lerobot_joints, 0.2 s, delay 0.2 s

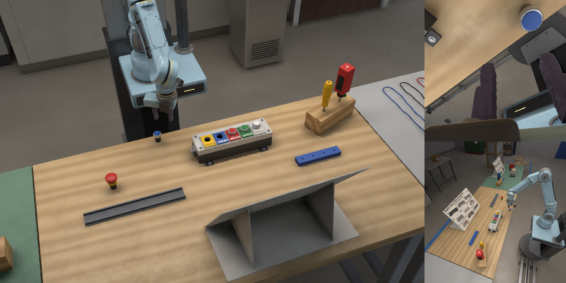R joints 17 24 17 116 -23 48 24, 495 -26 113, 0 0 -100, -50 -87 0, 41. Torso joints 507. Base. Camera 1671 -256 1170, -67 22 -70, 33 95 -2
{"j1.pos": 17.0, "j2.pos": 24.2, "j3.pos": 17.0, "j4.pos": 116.2, "j5.pos": -22.8, "j6.pos": 47.8, "j7.pos": 23.7, "grip.pos": 56, "t1.pos": 507.3, "forward.pos": 0.0, "left.pos": 0.0, "turn_left.pos": 0.0}

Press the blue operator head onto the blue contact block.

{"j1.pos": 18.6, "j2.pos": 27.5, "j3.pos": 15.2, "j4.pos": 120.4, "j5.pos": -23.4, "j6.pos": 39.3, "j7.pos": 25.2, "grip.pos": 56, "t1.pos": 507.4, "forward.pos": 0.0, "left.pos": 0.2, "turn_left.pos": 0.0}
